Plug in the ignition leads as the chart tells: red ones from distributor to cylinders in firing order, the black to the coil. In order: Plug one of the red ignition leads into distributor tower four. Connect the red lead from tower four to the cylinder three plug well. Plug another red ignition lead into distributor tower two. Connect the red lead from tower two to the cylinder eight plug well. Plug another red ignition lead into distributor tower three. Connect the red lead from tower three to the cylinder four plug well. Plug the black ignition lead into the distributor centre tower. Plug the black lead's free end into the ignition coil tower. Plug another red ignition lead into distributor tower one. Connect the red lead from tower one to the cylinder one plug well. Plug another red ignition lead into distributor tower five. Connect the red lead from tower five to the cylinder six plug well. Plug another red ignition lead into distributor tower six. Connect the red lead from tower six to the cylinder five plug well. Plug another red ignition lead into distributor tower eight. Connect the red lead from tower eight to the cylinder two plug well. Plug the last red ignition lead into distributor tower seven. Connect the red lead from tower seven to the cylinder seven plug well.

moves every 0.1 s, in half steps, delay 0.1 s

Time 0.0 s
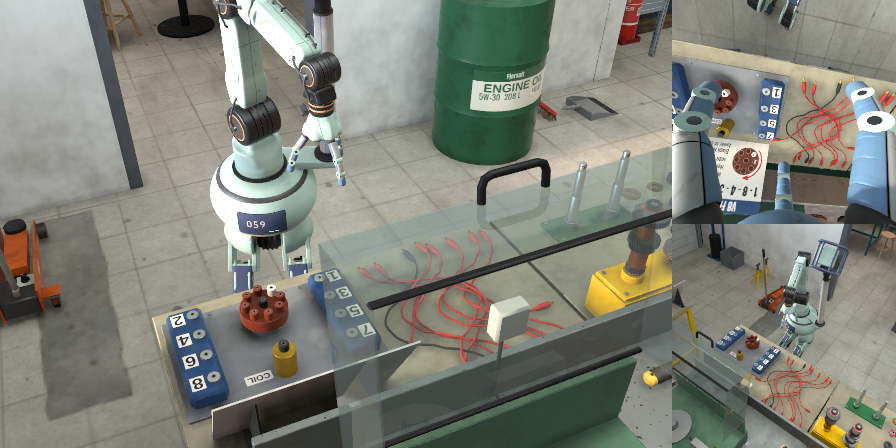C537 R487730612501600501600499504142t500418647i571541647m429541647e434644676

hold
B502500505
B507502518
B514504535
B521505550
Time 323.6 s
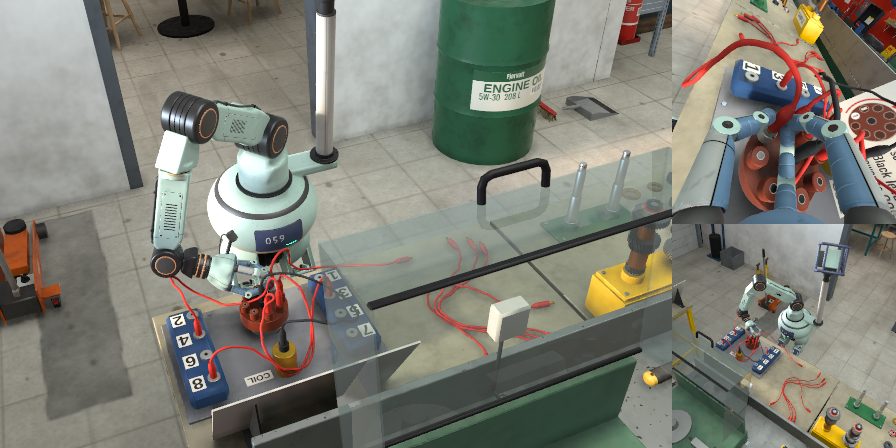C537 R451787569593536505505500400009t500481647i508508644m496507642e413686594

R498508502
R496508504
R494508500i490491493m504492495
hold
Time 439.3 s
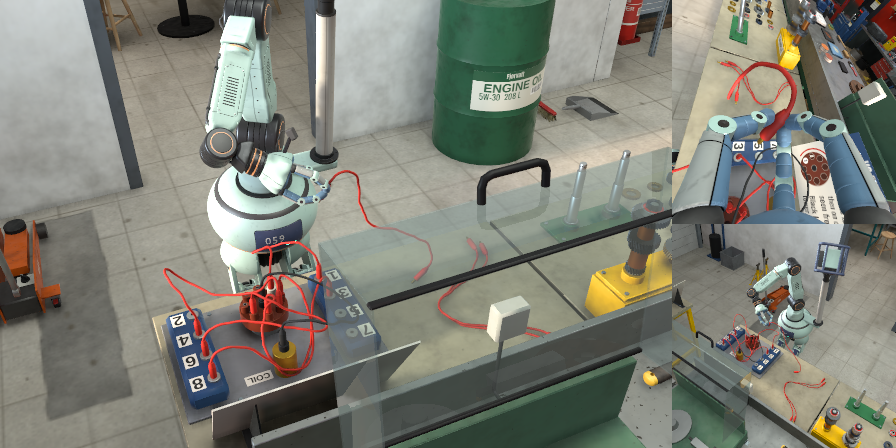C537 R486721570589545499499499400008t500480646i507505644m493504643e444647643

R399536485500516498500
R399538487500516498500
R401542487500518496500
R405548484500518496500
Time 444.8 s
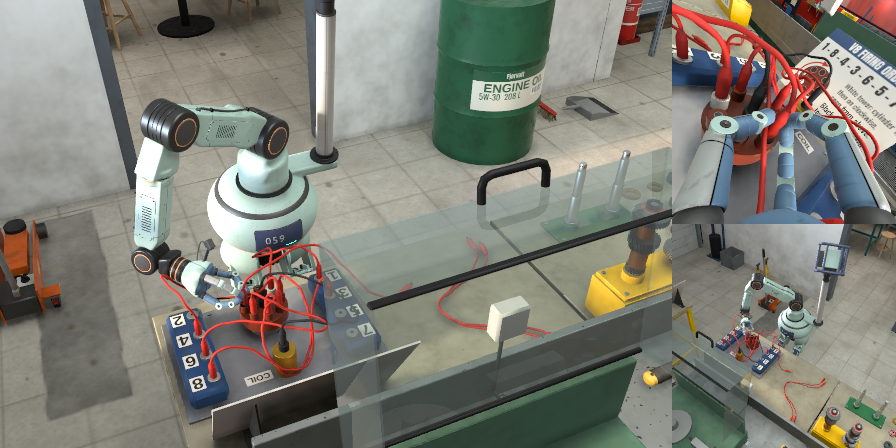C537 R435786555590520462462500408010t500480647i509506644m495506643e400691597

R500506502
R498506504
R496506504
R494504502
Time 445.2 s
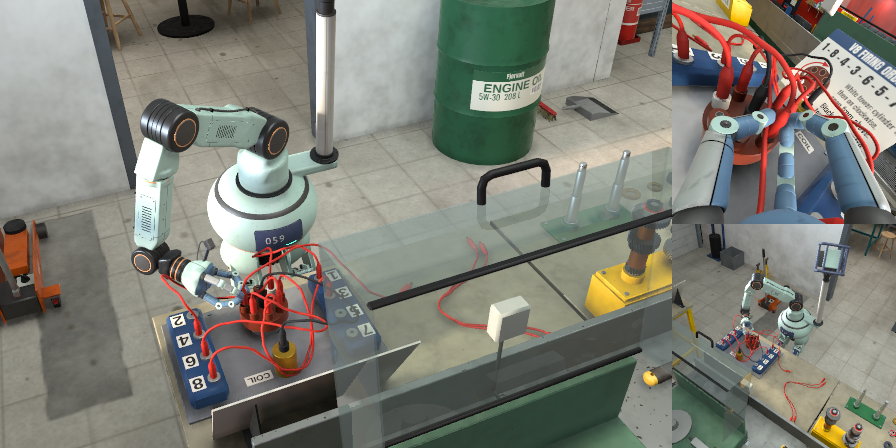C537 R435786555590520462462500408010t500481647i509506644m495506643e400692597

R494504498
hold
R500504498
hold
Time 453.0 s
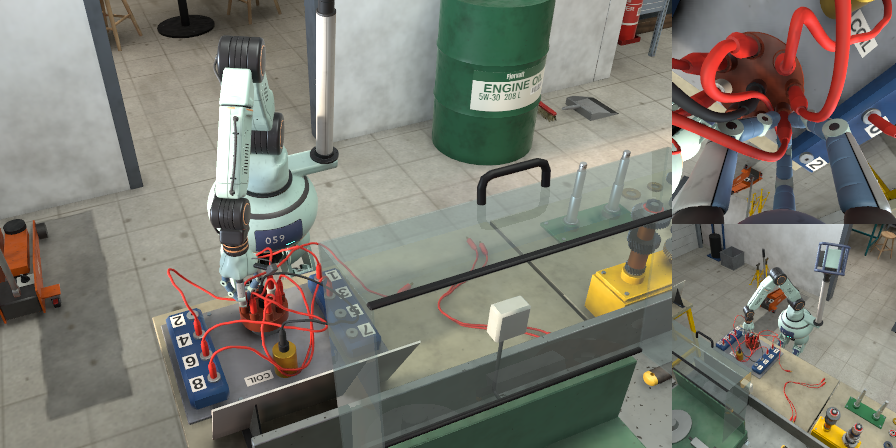C537 R437790557502600497421499439010t500487646i511507645m490506644e443660614

R500530500
Rt500515493i483488489m516490491
Rt500516493i481487488m517489490
Rt500517492i480487487m518489489
hold
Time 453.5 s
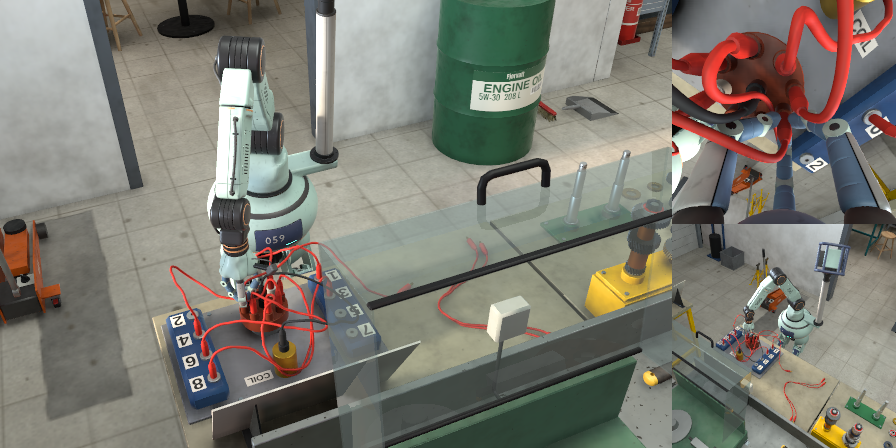C537 R437790557502600496421499439009t500487645i511508645m490507644e443660614

hold
R500518498504500502500
R500510498508500504500t500512494i485490491m514491492
R500508498t500501498i497497497m502498498
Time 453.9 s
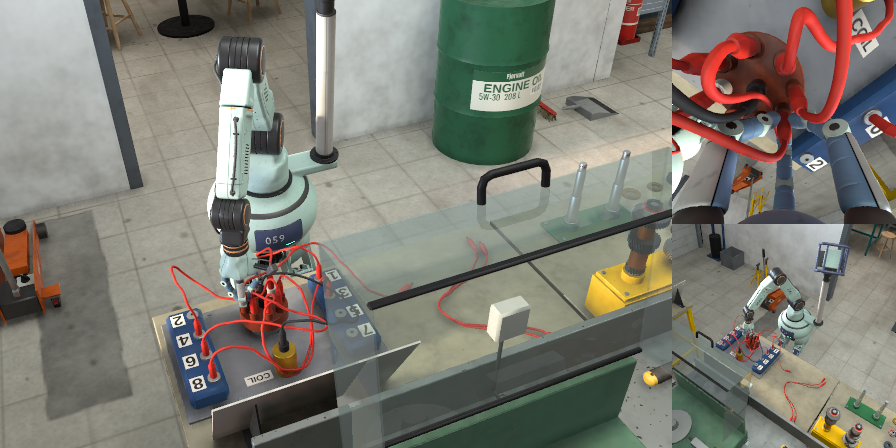C537 R437789557501600498421500439009t500487645i511508645m490507644e443661614

R500506498t500491501i508503501m492504502
Rt500490501i510505501m489506502
R500504500t500489502i511505502m489506503
R500496500t500492501i506503501m494504501
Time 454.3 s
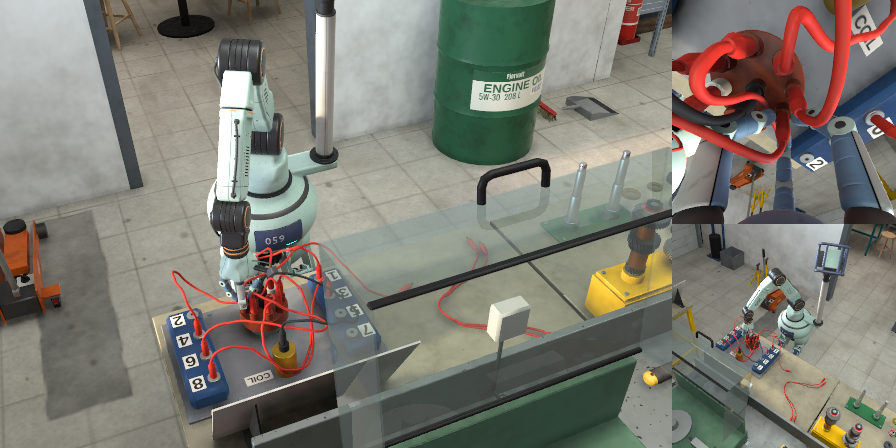C537 R437790557500600500421500439025t500479646i517510646m483510646e443661613

R500486502t500494501m498501501
R502466502
R502442500
R500410500i499500500
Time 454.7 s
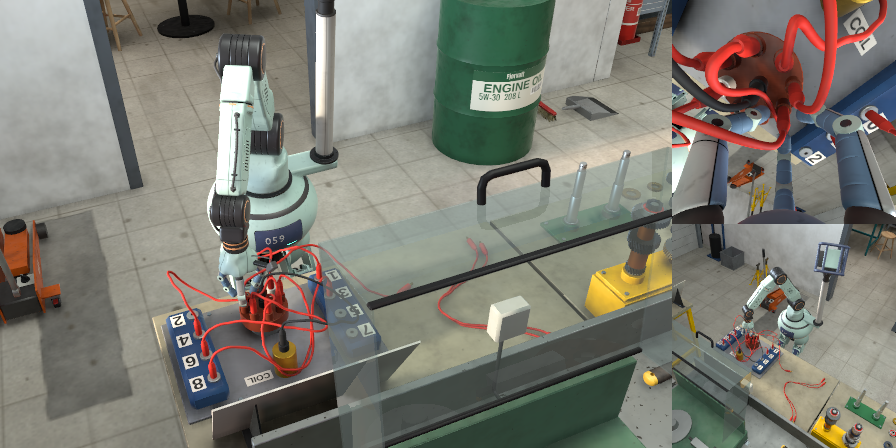C537 R437784557500600500421500439035t500473647i521512646m479512647e443659615

R502384500500496500500t500501500
R514382505500484500500
R528392509502468500500t500502499
R541428512502452500500t500503499
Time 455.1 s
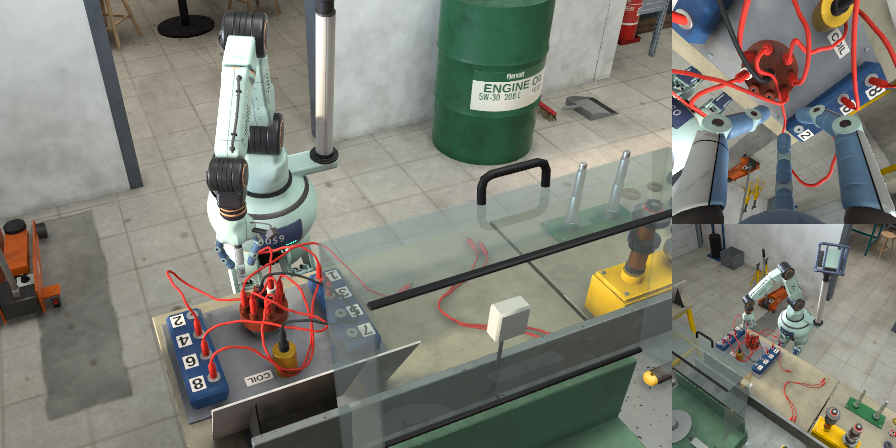C537 R439760557500600499426500432034t500473647i521512646m479512647e444652629

R549470514502442500500
R553494516502440500500t500502500
R553502516500440500500
R553504516500438500500
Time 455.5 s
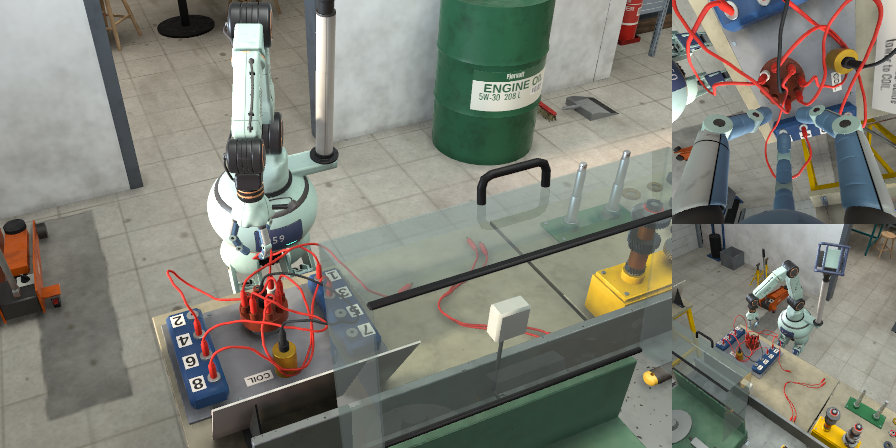C537 R450753561500600500462500408032t500476646i520512646m479512647e447649637

R553504516500438498500
R553504518502438498500
R553504518502438500500
R555506517500440500500
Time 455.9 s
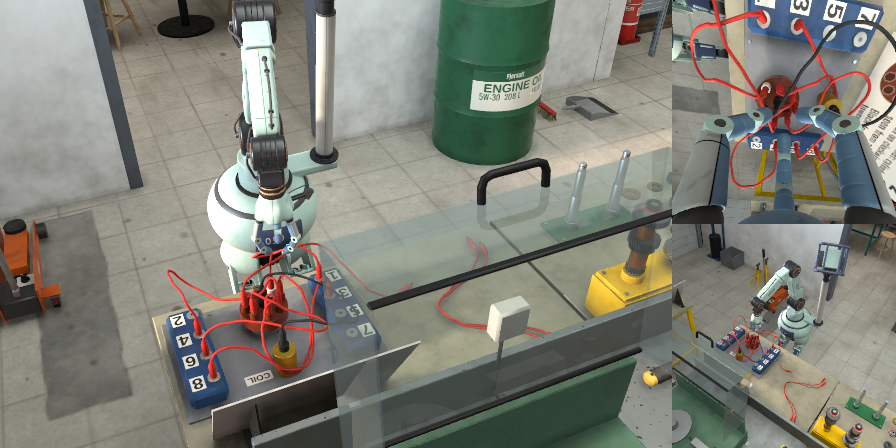C537 R462754564501600500509500400032t500476646i520512646m479512647e449649639

R555506517500440498500
R553504518502438498500
R551502518502438498500
R553504518502438500500
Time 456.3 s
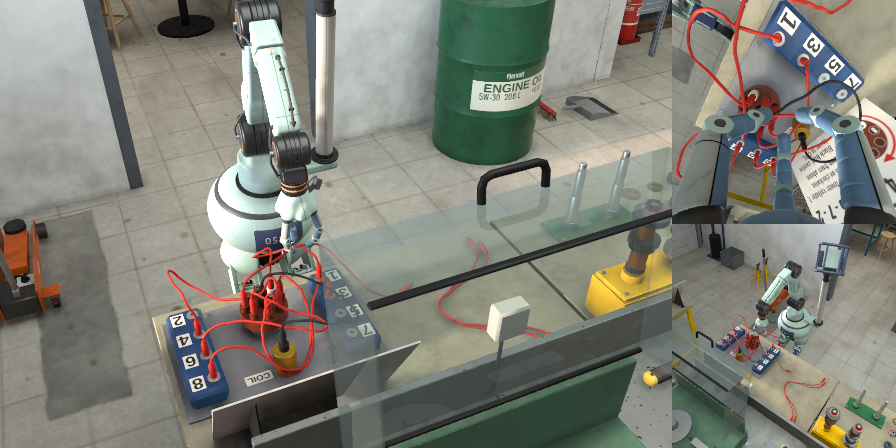C537 R474755569501600501554500416032t500476646i520512646m479512647e451648640

R553504518502440500500
R553504518502440498500
R553504518502438498500
R551504520500438500500
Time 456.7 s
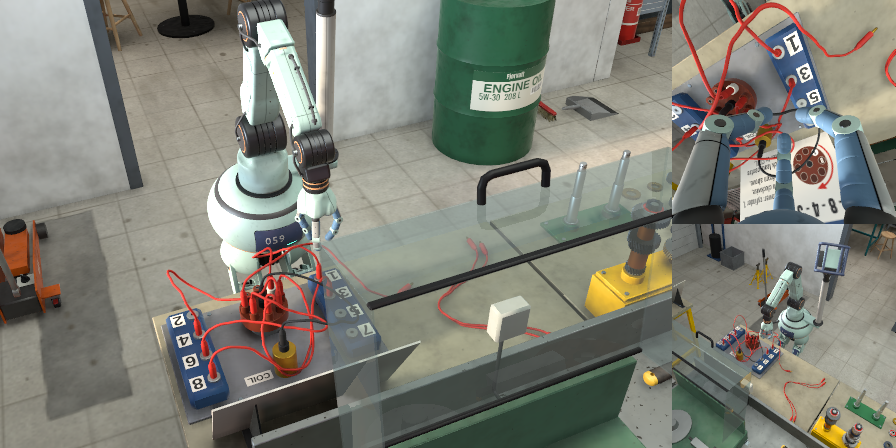C537 R486756573501600502586500449032t500476646i520512646m479512647e453649639

R551504520500438500500
R551504520502438500500
R551504520502440500500
R553504518502440498500
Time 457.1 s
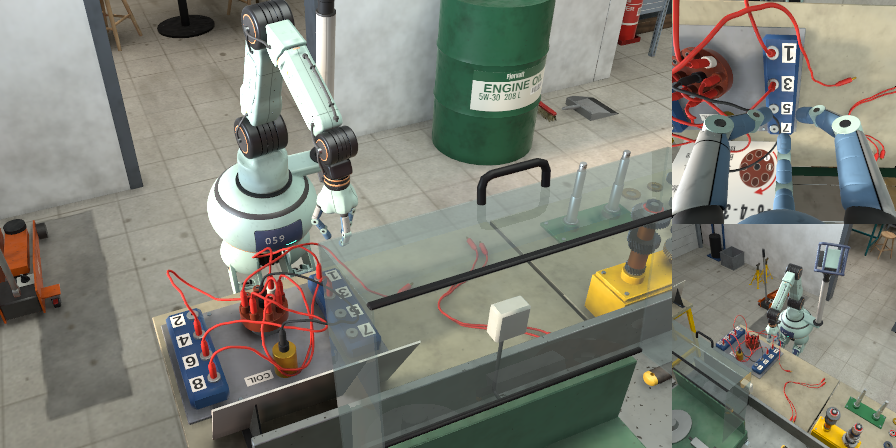C537 R497757577499600502600501495032t500476646i520512646m479512647e457650638

R551504518502438498500
R549506520502438500500
R549510518500438500500
R545516516500440500500
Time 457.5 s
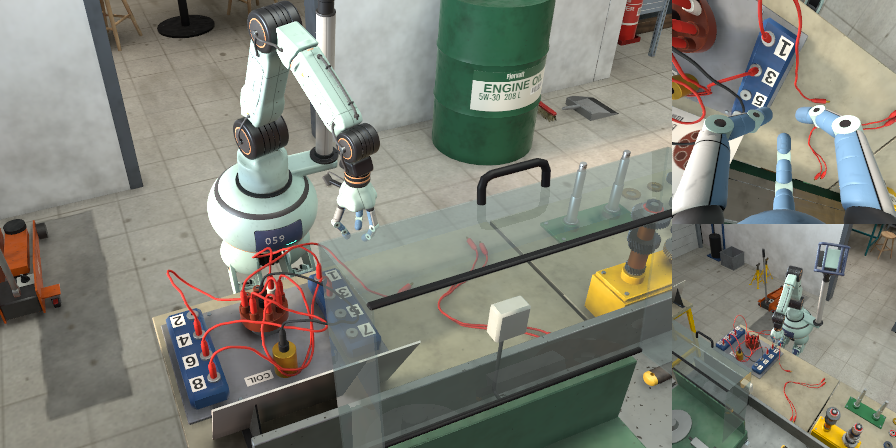C537 R508758581498600503591500541032t500476646i520512646m479512647e461651637

R541524516502440500500
R537532514502438500500
R533536512500438500500
R531540513500440500500
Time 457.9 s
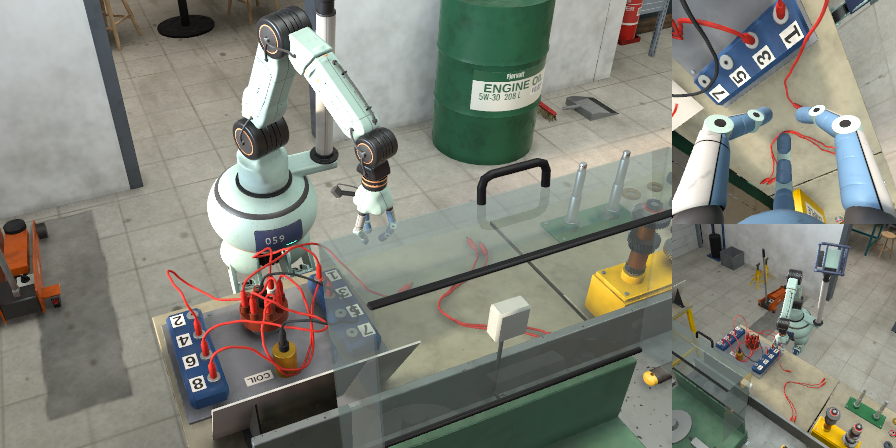C537 R517764585497600502562500578032t500476646i520512646m479512647e466653634

R531542513500440500500
R531542513500438500500
R531542513500438500500
R531542511500438500500
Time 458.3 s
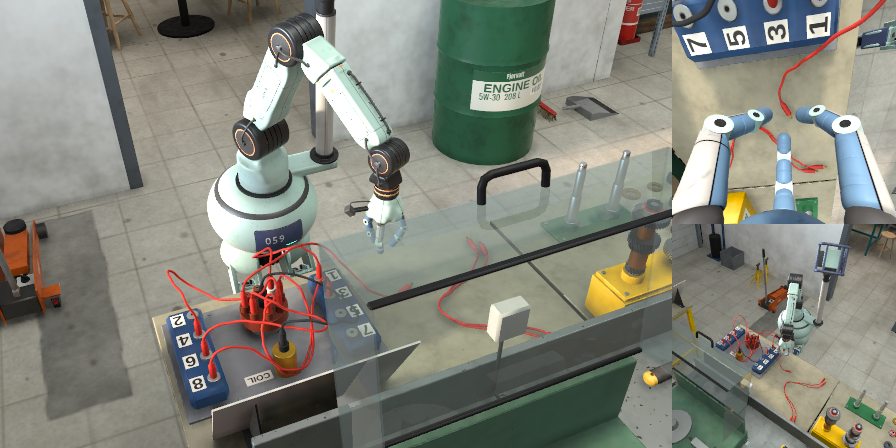C537 R524773587496600500520500598032t500476646i520512646m479512647e473657631

R531540511500438500500
R529542511500438500500
R529542511500440500500
R531542511500440500500
